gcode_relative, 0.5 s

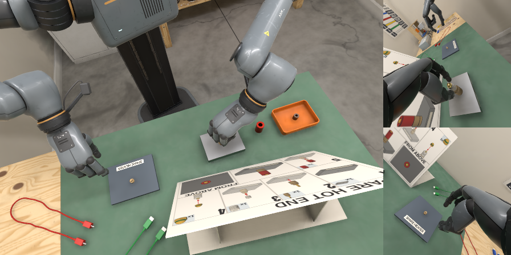R 482 -305 144, 5 -1 -100, 100 -8 5, 24, tips 17 18 123, 26 74 125, 6 44 75, -13 41 67. L 566 24 88, -1 -4 -100, -2 100 -4, 12, tips 17 -27 123, 25 -66 125, 6 -44 74, -13 -40 66. Base. Camera 782 -134 653, -45 14 -88, 50 86 -11

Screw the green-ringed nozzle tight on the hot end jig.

T1 G91 G1 X0.0 Y0.0 Z0.0 A0.0 B0.0 C0.0 S24.3
T2 G91 G1 X-2.7 Y2.1 Z-0.1 A0.1 B-0.2 C41.6 S11.9
